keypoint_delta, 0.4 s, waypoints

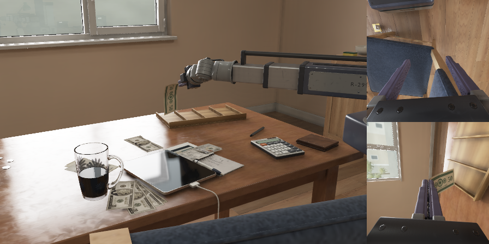R -10 306 1487, -36 36 86, 14 93 -34, 1. L 362 457 503, 0 100 0, 50 0 -86, 80. Camera 1233, 0 30 95, 100 1 0

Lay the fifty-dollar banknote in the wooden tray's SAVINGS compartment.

R493502558506507499505499501 L500500500
